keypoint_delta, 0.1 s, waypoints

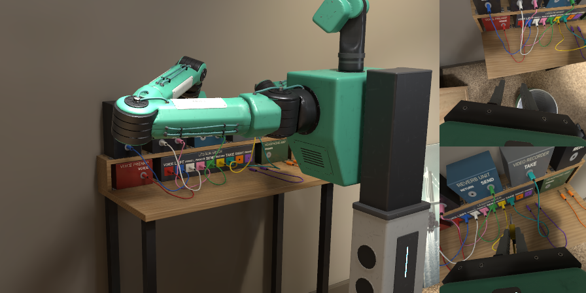R 120 427 2140, -23 77 60, 93 -1 37, 12. L -108 346 1793, -12 89 45, 97 1 24, 34. Base. Camera 632, 0 22 97, 100 -1 0

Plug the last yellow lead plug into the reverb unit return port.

R412511525489498491463498489 L500499500499500500499500499 B500500500
